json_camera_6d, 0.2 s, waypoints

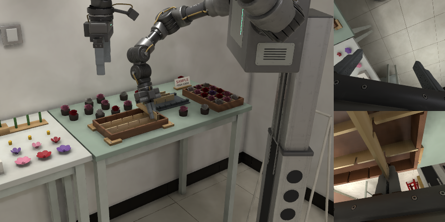R -62 23 1644, 26 96 3, 81 -24 54, 2. L -173 -130 998, -1 92 40, 2 40 -92, 110. Base. Camera 738, 1 -92 -40
{"right": {"position": [-0.062, 0.023, 1.644], "rotation": [-0.524, 0.122, 0.843, 0.809, -0.236, 0.538], "gripper": 0.002}, "left": {"position": [-0.173, -0.130, 0.998], "rotation": [1.000, 0.002, 0.018, 0.016, 0.403, -0.915], "gripper": 0.110}, "base": [0.000, 0.000, 0.000]}

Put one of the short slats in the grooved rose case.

{"right": {"position": [-0.061, 0.034, 1.648], "rotation": [-0.519, 0.154, 0.841, 0.809, -0.231, 0.541], "gripper": 0.000}, "left": {"position": [-0.173, -0.130, 0.998], "rotation": [1.000, 0.002, 0.018, 0.016, 0.402, -0.915], "gripper": 0.110}, "base": [0.000, 0.000, 0.001]}
